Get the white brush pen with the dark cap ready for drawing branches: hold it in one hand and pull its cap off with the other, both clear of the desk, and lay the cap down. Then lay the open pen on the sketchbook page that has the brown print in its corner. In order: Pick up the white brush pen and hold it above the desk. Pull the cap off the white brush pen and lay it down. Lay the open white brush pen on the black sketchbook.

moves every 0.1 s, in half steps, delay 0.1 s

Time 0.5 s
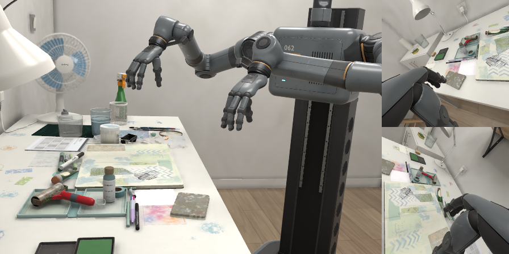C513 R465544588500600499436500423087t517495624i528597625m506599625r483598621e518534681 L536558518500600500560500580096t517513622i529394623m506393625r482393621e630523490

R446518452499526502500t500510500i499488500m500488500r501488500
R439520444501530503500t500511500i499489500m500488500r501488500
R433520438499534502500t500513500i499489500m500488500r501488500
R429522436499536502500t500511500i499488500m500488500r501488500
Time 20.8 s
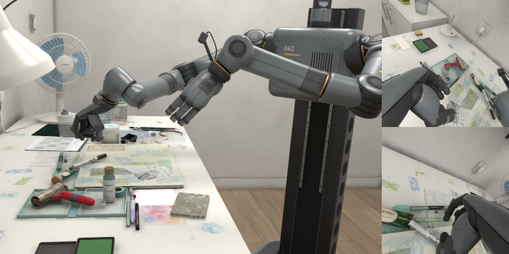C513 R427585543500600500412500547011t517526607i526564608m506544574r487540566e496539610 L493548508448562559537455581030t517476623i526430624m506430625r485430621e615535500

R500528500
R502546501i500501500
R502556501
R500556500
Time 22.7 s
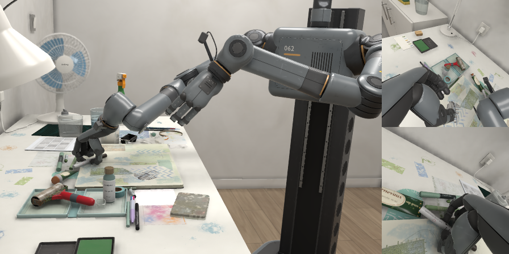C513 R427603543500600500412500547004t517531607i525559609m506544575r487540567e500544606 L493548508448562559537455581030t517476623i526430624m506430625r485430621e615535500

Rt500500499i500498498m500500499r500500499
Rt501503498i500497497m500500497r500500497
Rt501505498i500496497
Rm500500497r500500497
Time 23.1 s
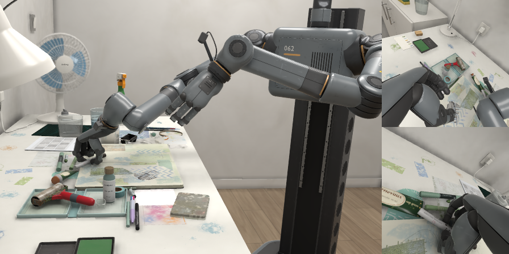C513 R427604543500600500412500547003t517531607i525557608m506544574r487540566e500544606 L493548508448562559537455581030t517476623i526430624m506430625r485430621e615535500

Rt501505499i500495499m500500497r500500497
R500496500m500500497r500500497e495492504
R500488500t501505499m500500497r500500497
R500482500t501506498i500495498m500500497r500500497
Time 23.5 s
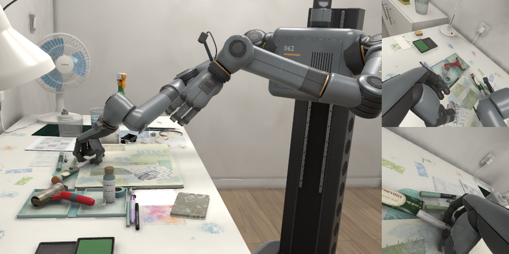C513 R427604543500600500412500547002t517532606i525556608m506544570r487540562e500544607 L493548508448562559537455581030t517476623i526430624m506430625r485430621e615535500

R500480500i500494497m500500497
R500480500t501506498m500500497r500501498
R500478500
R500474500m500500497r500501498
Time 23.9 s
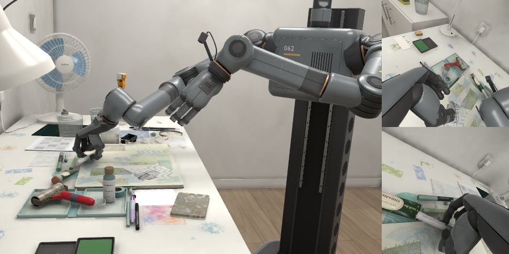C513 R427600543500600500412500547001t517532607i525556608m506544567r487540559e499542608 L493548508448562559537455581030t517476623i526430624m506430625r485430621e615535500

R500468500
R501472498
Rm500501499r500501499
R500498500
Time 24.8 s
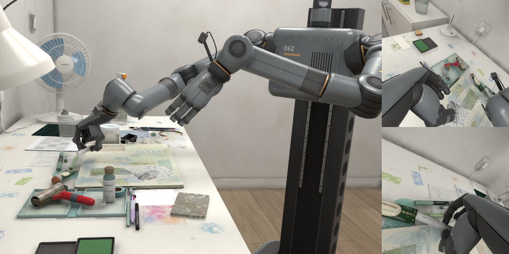C513 R427593543500600499412501547002t516532607i525556608m506545563r486542556e498541610 L493548508448562559537455581030t517476623i526430624m506430625r485430621e615535500

R500442504472508492500
R504440502471508491500
R508440497469508491500
R513440493469510491500e494494529
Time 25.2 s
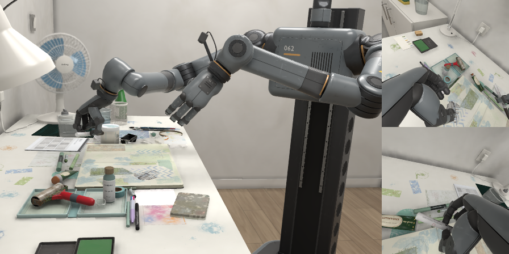C513 R427579543505597477416516551002t516532607i525556608m506545563r486542556e496540618 L493548508448562559537455581030t517476623i526430624m506430625r485430621e615535500

R515442488469510491500e496494525
R520448483471508491500 L496500500504498502500
R526452480471508491500 L490500502505496503500
R531458475469508491500 L486502506509496505500
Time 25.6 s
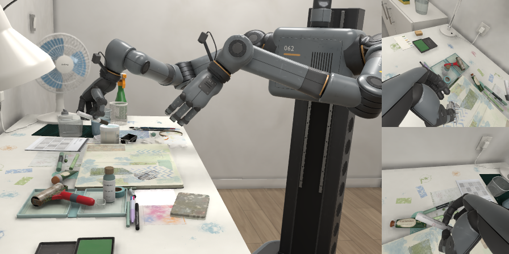C513 R431566540509588454421534551002t516532607i525556608m506545563r486542556e495539623 L492548508447561559537454581030t517476623i526430624m506430625r485430621e615535500

R535460471469508491500 L481502506510494507500
R538466470471508491500 L477504506511492508500
R540470467471508491500 L474504507516492508500
R542476463469508491500 L474504507516492508500
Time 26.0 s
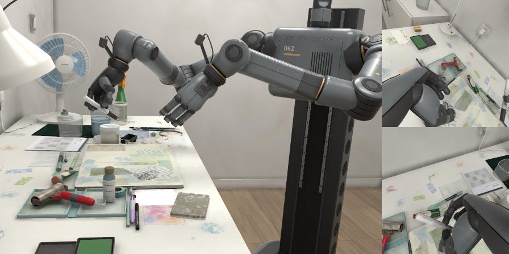C513 R437558534511577437426549547002t516532607i525556608m506545563r486542556e497543625 L489549509443555560536451579030t517476623i526430624m506430625r485430621e613537503

R542480463469508491500 L473506509513492509500
R544482462470508493500t503506498 L476504508513492509500
R544484462470508493500 L478504507512494506500
R544484464471508491500e522530498 L482504504511494506500
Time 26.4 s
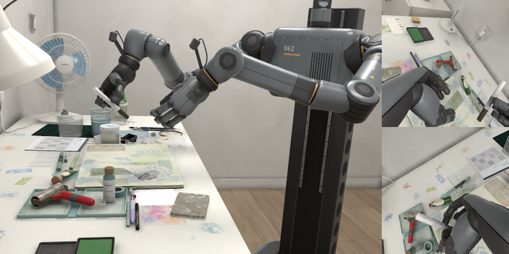C513 R448551525510557418434565537002t516532607i525556608m506545563r486542556e501550624 L482549511435543563535443575030t517476623i526430624m506430625r485430621e610539506

R541488465472508492500e520526497 L484502505511494506500
R533488472479506493500 L487502504507496504500
R524492479485504494500 L491500504504498505500
R513496489490502497500
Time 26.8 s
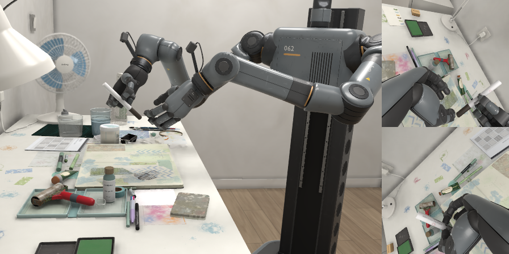C513 R456547517508539408440575526002t517532607i525556608m506545563r486542556e506556623 L478550512431536563534439571030t517476623i526430624m506430625r485430621e608541509

L500500500
R502498501
hold
L499502502
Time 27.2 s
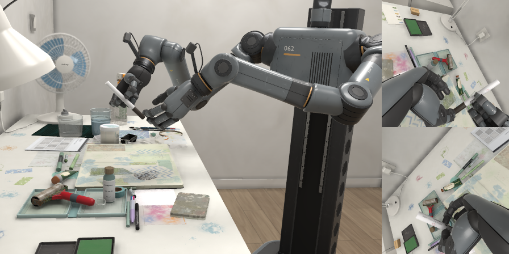C513 R458547516508534406441577524002t517532607i525556608m506545563r486542556e507558623 L477550513431534563535439571030t517476623i526430624m506430625r485430621e608541509

L489504508e493486496
L479508514497502501500e488474494
L471512521e478480507
L467516524496502500500e472490519
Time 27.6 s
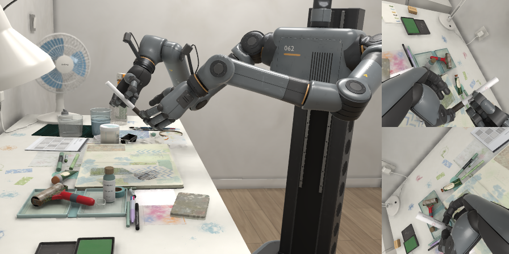C513 R458547516508534406441577524002t517532607i525556608m506545563r486542556e507558623 L474551515431535564535440571030t517476623i526430624m506430625r485430621e606538508

R500500500 L469514525e473494522
L476512521497502501500
L482508518
L488506514
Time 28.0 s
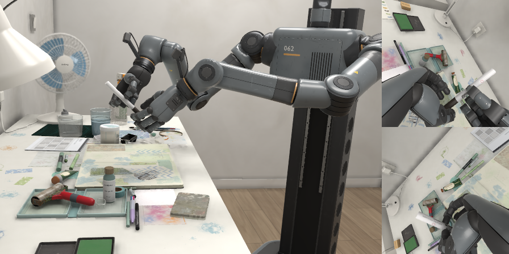C513 R458547516508534406441577524002t517532607i525556608m506545563r486542556e507558623 L468555520432536564537441572030t517476623i526430624m506430625r485430621e600536513

L495502506
hold
L500500500
hold
Lt500498500i500502500m500503500r500503500
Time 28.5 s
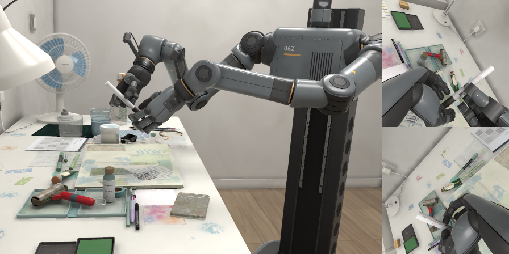C513 R458547516508534406441577524002t517532607i525556608m506545563r486542556e507558623 L466555521432536564537441572030t517476623i526430624m506430625r485430621e599536514

Lt500496500i500504500m500505500r500505500
Lm500505500r500505500
Lt500496500i500504500m500505500r500505500
Li500504500m500505500r500505500
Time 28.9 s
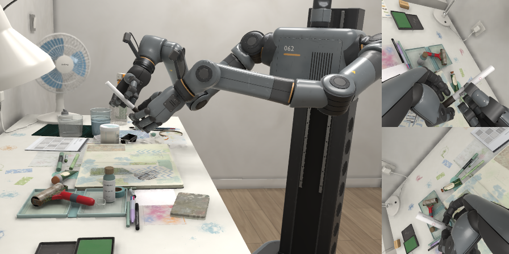C513 R458547516508534406441577524002t517532607i525556608m506545563r486542556e507558623 L466555521432536564537441572022t517473623i525433624m506435625r486434621e599536514

Lt500497500i500504500m500505500r500505500
Lt500497500i500504500m500505500r500505500
Lt500497500i500504500m500505500r500505500
Lt500497500i500504500m500505500r500505500
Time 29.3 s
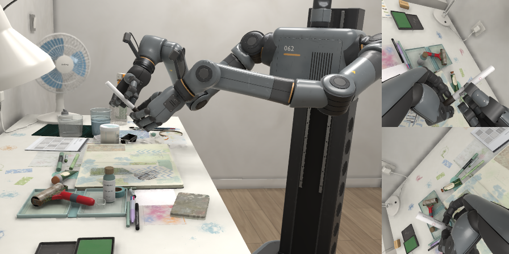C513 R458547516508534406441577524002t517532607i525556608m506545563r486542556e507558623 L466555521432536564537441572015t517470623i525437624m506440625r486440621e599536514

Lt500501500i500504500m500503500r500506500
Li500504500m500500499r501506500
Li500504500
Li500505500
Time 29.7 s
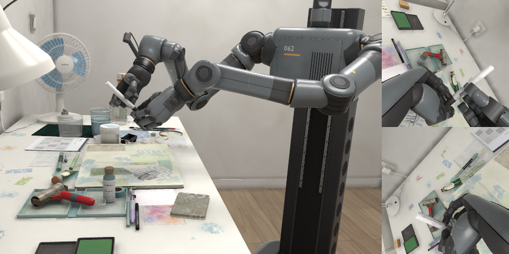C513 R458547516508534406441577524002t517532607i525556608m506545563r486542556e507558623 L466555521432536564537441572012t517471623i524442625m506443625r487447621e599536514

Lt501493499i500502499m500502500
Lt502481494i499508496m500506498r500501499
Lt503470488i499514493m500509496r500502499
Lt503469487i499516493m500508496r500504498
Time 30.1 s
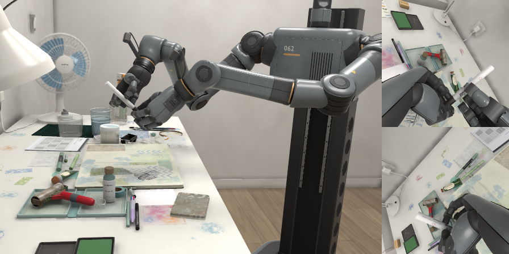C513 R458547516508534406441577524002t517532607i525556608m506545563r486542556e507558623 L466555521432536564537441572008t517469623i524444624m506444624r487447621e599536514

Li499517493m500509496r500506497
Lt503477492i499513495m500507497r500505498
Lt503480493i499512495
Lt503479493m500506497r500504498
Rt502505498i500496498
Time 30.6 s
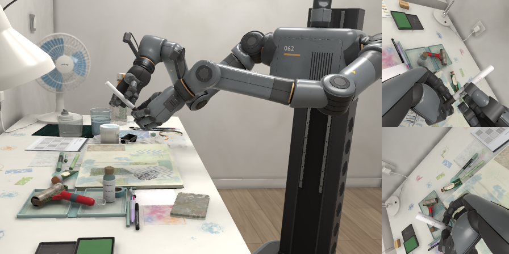C513 R458547516508534406441577524002t517532607i525556608m506545563r486542556e507558623 L466555521432536564537441572008t517468623i524444624m506444624r487448621e599536514

Rt501502499i500499499
Rt500499500i500501500
Rt500498500i500501500
Rt500498500i500501500
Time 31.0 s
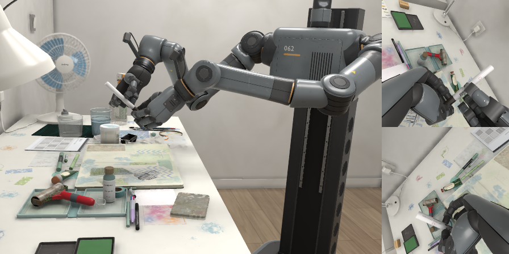C513 R458547516508534406441577524003t517531607i525557609m506545563r486542556e507558623 L466555521432536564537441572008t517468623i524444624m506445624r487448621e599536514

Rt500497500i500502500 Lt502478492r500502499
Rt500495500i501507500m500499502r500499502
Rt500490502i501513500m500499506r500499505
Rt500487502i501517500m500498507r500499505
Rt500483508i501518505m500499507r500499505
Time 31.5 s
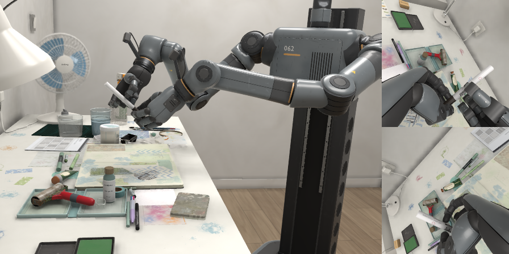C513 R458547516508534406441577524012t517525607i526564609m506544565r487542558e507558623 L466555521432536564537441572008t517468623i524444624m506445624r487448621e599536514

Rt500484513i501518513m500500506r500499505
Rt500482513i501517515r500499505
Rt500483508i501514510m500501503
Rt501487503i501512504
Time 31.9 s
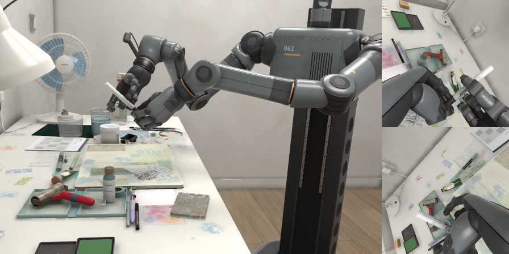C513 R458547516508534406441577524044t516505621i527588622m506544573r487540565e507558623 L466555521432536564537441572008t517468623i524444624m506445624r487448621e599536514

Rt501494501m500500501r500500501
Rt500497500
R500500500499500502500
R498496504498496512500
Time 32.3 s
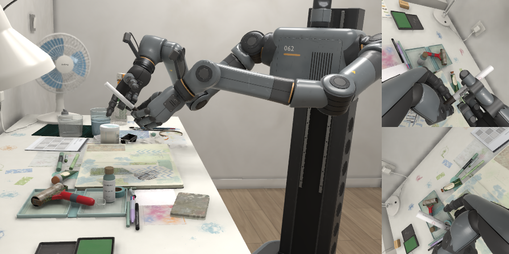C513 R458547516508534406441577524063t517492624i528601625m506544575r487540567e507558623 L466555521432536564537441572008t517468623i524444624m506445624r487448621e599536514

R496494507499492524500i500501500
R497494510498490530500
R498492508496490529500
R496492507497490528500
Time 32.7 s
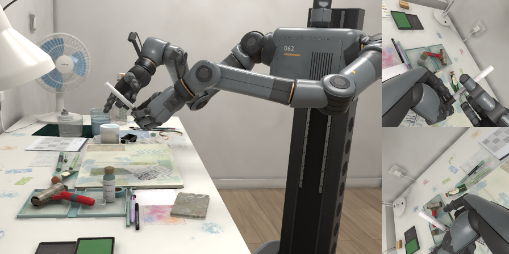C513 R457546517507534406431570520064t517492623i528600625m506544575r487540567e507558627 L466555521432536564537441572008t517468623i524444624m506445624r487448621e599536514

R496492507497492528500
R498496504498496517500
hold
hold
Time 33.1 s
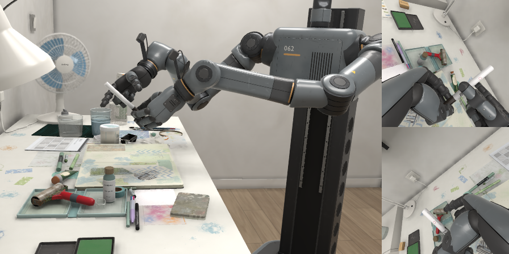C513 R456544518506533406417554514064t517492623i529601625m506544575r487540567e508559632 L466555521432536564537441572008t517468623i524444624m506445624r487448621e599536514

R502500501500500500500
hold
Rt500499500i500501500m500500504r500500501
Rt500498499i500502499m500502520r500499513
Rt500497499i500504499m500523542r500508537
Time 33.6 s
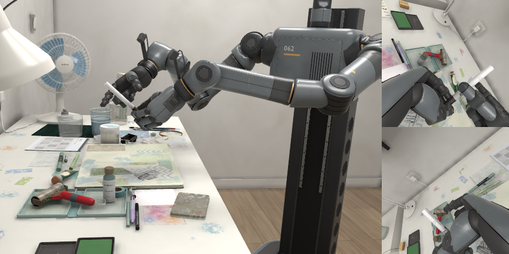C513 R457544518506533406417554514065t517491623i529601625m506544576r487540567e509559632 L466555521432536564537441572008t517468623i524444624m506445624r487448621e599536514

Rt500497499i500505498m500555544r497544552
Rm500554528r495561541
Rm500541508r496553518
Rm500519500r497528501
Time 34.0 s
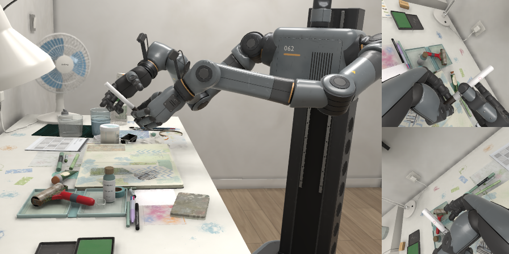C513 R457544518506533406417554514094t516488622i529602625m506594625r484586623e509559632 L466555521432536564537441572008t517468623i524444624m506445624r487448621e599536514

Rr499514498
hold
hold
hold
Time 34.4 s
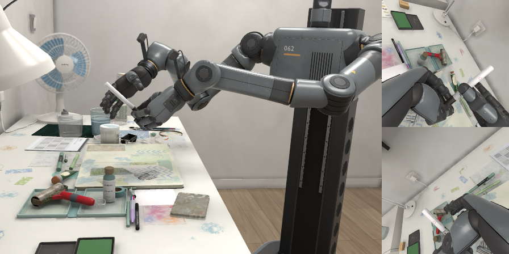C513 R457544518506533406417554514096t516488622i529602625m506607625r482607621e509559632 L466555521432536564537441572008t517468623i524444624m506445624r487448621e599536514

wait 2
Rt500507502i500501500m500499500r500498500
R500500500501500498500t500513502i500495500m500493500r501493500
Rt500517501i499490500m500488500r501489500 Lt501478492
R498498499501500498500i499489500m500489500r501490499
Rt500509500i499490500m500488500r501490499
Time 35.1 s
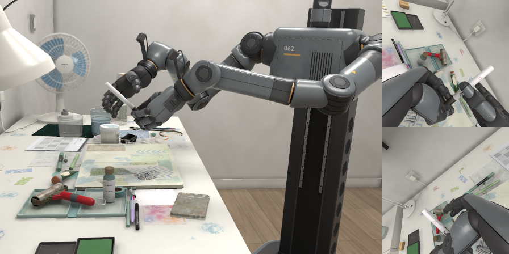C513 R457544518506534406417554514078t517502624i528594625m506598625r483598621e508559632 L466555521432536564537441572008t517468623i524444624m506444624r487448621e599536514

R500498500501500498500t500510500i499489500m500488500r501489500
Rt500514500i499489500m500488500r501487500
R500500500501500498500t500513500i499490500m500488500r501488500
Rt500510500i499489500m500488500r501488500
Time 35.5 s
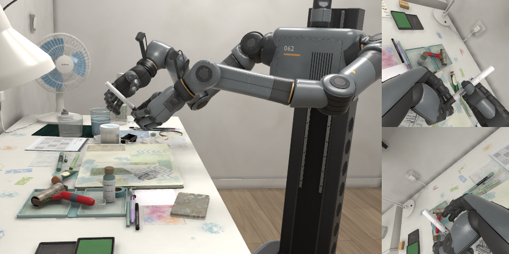C513 R456544518507534406418555514055t517513624i527583625m506585625r484586621e508559631 L466555521432536564537441572008t516468623i524444624m506444624r487448621e599536514

R500500500501500498500t500508500i499488500m500488500r501488500
Rt500498500i500499500m500498500r501493500
R502500501501500498500t501508498i500494499m500497499r501493500
R502500501502500496500t500501500m500497500r500498500
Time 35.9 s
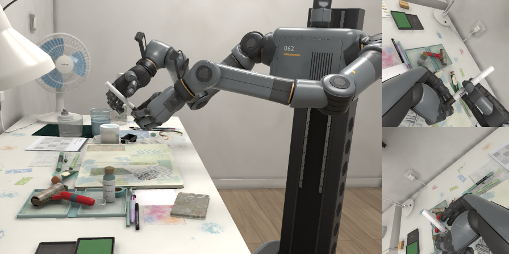C513 R456544518507535406419556515033t517523624i526571625m506573625r485572621e508559631 L466555521432536564537441572008t516468623i524444624m506444624r487448621e599536514

R500498500t500504500m500495500r500497500
Ri500498500m500495500
R500500500501500498500t501512497i499494499m500497499
Rt500501500i500500501m500499500r500499500
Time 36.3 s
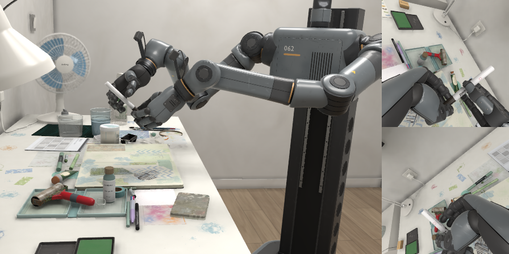C513 R456544518508535407420557515025t517526624i525567624m506568625r485568621e507558630 L466555521432536564537441572008t516468623i524444624m506444624r487448621e599536514

hold
hold
Ri500501500
Rt500502500i500496499m500497500r500497500
Rt500504500i499493500m500495500r500495500
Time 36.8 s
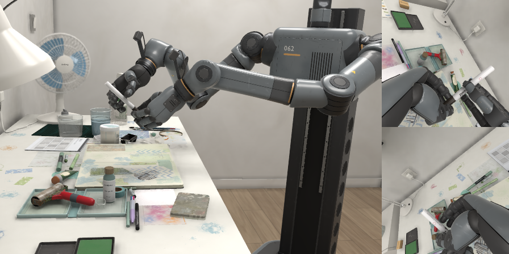C513 R456544518508535407420558515024t517527624i525567625m506568625r486568621e507558630 L466555521432536564537441572008t516468623i524444624m506444624r487448621e599536514

Rt500505500i499494500m500495500
Rt500504500i500495500m500495500r500495500
Rt500504500i499494500m500495500r500495500
Rt500504500i499494500m500495500r500495500 Lt502478492r500502500
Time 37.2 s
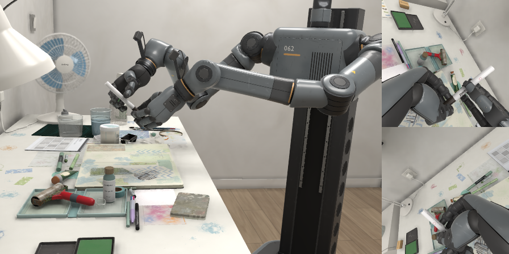C513 R456544518508536407420558515013t517531624i525560625m506562625r486562621e507558630 L466555521432536564537441572008t516468623i524444624m506444624r487448621e599536514

Rt500499500i500499500m500495500r500495500
Rm500495500r500495500
Ri500501499m500495500r500495500 Lr500504499
Rt501509498i499493498m500498499r501494500
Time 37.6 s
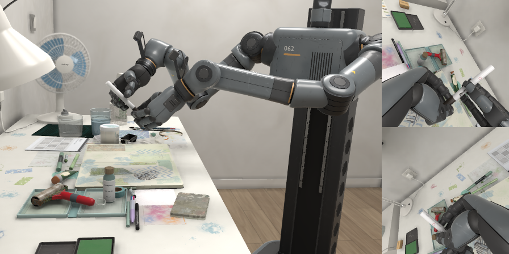C513 R456544518508536407420558515011t517530624i525559625m506557625r487556621e507558630 L466555521432536564537441572008t516468623i524444624m506444624r487447622e599536514

Rt502523492i499486495m500496497
Rt504535485i498480492m500493495r500495498 Lt503478492r500502499
Rt505537483i498480491m500491495r501493497
R498496499 L502502501
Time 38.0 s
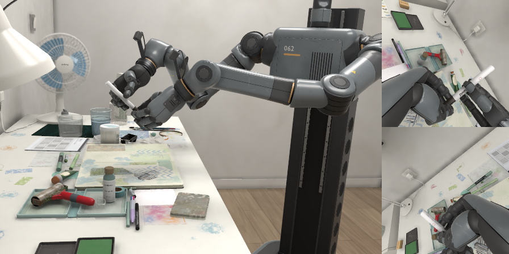C513 R456544518508536407420558515007t517532623i524556625m506556624r487554622e507558630 L466555521432536564537441572008t516468623i524444624m506444624r487448622e599536514

R496494498 L504502502
R496494498i498479491 L505504503
R495492497 L505508503t502476491i499514494m500507497r500503499
L505508503t502473489i499516493m500508496
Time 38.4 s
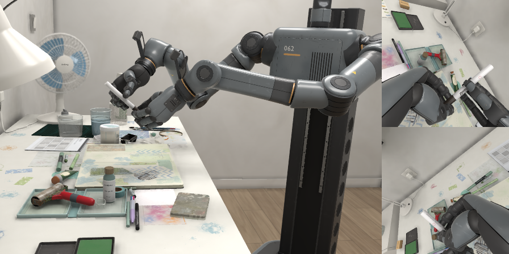C513 R456544518508536407420558515007t516532623i524556625m506555624r487553622e507558630 L467555521432536564537441572008t518468623i524443624m506444624r487448621e599537514

R494490499 L507508504t502471487i499518492m500510496
L507510504r500500499
R494488499 Li498519492r500499500
R492488498 L507512504t501472488r500501499
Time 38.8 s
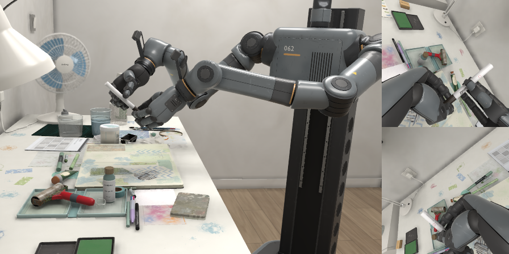C513 R456544518509536407420558515007t516532623i524556625m506555624r487553622e507558629 L467555521432535564537441572007t518466623i524442625m506444625r487450621e600537514

Lt502475490i499517493r500504498
Lt502481493i499513494m500509495r500504498
R498498499 L502500501r500503499
L502502501i499513495r500502499
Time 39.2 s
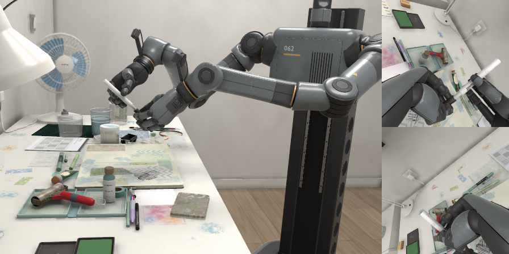C513 R455543517508536407420558515007t516532623i524556625m506555624r487553622e506557629 L468557522432536564537441572007t516467623i524443624m506443625r487450620e600538514

R498498499 L502502501i499512495m500508496
R498496499 L504502502
R496494500i498479490m500493497r501493496 L506504501
R494494499 L508506502
